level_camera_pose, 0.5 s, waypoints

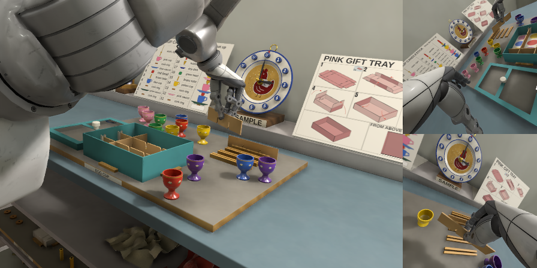R 77 205 874, 3 100 1, 86 -3 51, 0, tips 18 44 134, 26 59 135, 6 58 135, -11 47 60. L -422 170 1085, 0 100 -1, -93 0 -37, 104, tips 9 10 133, 25 -112 135, 6 -113 135, -11 -113 131. Camera 349, 2 29 96, 100 -7 0
R519551469503600501586497551000t500500500i500500500m500500500r500500500 L394542521500600499407500463104t500500500i500500500m500500500r500500500

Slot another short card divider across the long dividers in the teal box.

R489552461507600495600493494000t500515495i498493497m500494497r500499500
